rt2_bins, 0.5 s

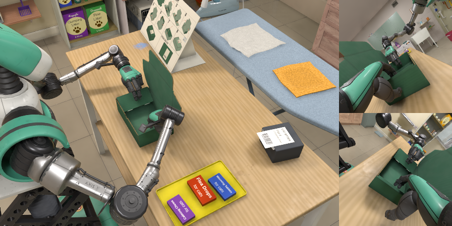R 469 -103 45, 3 3 -100, 0 100 3, 74, tips 15 3 124, 24 91 125, 6 91 125, -10 40 66, -21 39 59. L 470 124 54, 2 -55 -83, -3 83 -55, 37, tips 15 -28 124, 21 -81 125, 5 -80 125, -9 -34 64, -20 -35 58. Base. Camera 131 -896 1026, 31 63 -71, 88 -47 -3

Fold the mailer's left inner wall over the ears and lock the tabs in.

0 128 128 128 128 128 128 60 128 128 128 128 128 128 128 128 128 128 128 128 128 128 128 128 126 118 150 128 129 149 127 134 129 128 129 128 126 126 127 128 128 128 128 128 128 128 128 128
